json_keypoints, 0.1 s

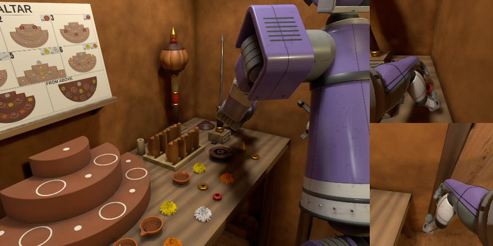R 436 -183 69, 34 22 -91, 54 -84 0, 30, tips 16 16 107, 16 78 108, 6 43 74, -10 40 66. L 715 54 69, 51 -38 -77, -60 -80 0, 30, tips 16 -16 107, 16 -78 107, 6 -44 74, -10 -40 67. Base. Camera -549 451 562, 92 -11 -37, -12 -99 -2
{"right": {"points": [394.8, -209.3, 178.9, 421.9, -161.6, 69.3, 449.2, -203.8, 69.2], "thumb": [16.4, 15.6, 107.2], "index": [15.8, 78.3, 107.7], "middle": [6.0, 43.3, 74.1], "ring": [-9.8, 40.2, 65.9]}, "left": {"points": [653.5, 100.4, 161.7, 699.7, 34.4, 69.3, 729.9, 74.2, 69.5], "thumb": [16.0, -15.8, 106.9], "index": [16.2, -77.9, 107.3], "middle": [5.7, -43.5, 74.2], "ring": [-9.9, -40.3, 66.5]}, "base": [0.0, 0.0, 0.000]}

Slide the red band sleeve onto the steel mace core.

{"right": {"points": [394.7, -209.5, 178.6, 421.6, -161.6, 69.0, 449.0, -204.0, 68.8], "thumb": [15.8, 16.2, 107.3], "index": [15.7, 78.1, 107.7], "middle": [6.0, 43.5, 73.8], "ring": [-9.8, 40.2, 66.0]}, "left": {"points": [656.6, 107.6, 145.7, 703.0, 41.8, 53.3, 733.0, 81.7, 53.5], "thumb": [15.9, -15.6, 106.7], "middle": [5.7, -43.5, 74.3], "ring": [-9.9, -40.4, 66.5]}, "base": [-0.1, -0.2, 0.000]}
